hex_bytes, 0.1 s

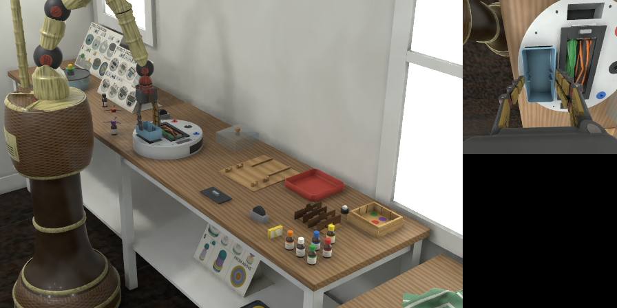R -390 1262 3050, 1 100 0, 80 -1 60, 71. Base. Camera 1400, 0 42 91, 100 0 0

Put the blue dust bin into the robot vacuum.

80880681A8008008008B6800800800
